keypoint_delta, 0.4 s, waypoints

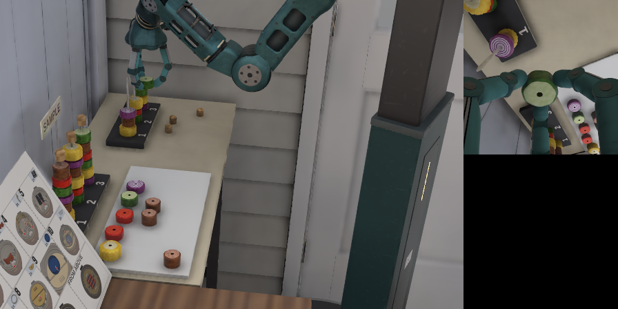R -170 700 1614, 0 100 0, 50 -1 -87, 33, tips 0 -26 152, 21 12 152, -22 12 152. Base. Camera 894, 3 48 87, 100 -6 0

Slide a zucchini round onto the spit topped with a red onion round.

R449488550506501488491501513t500504499i493496497m508496497 B500500500
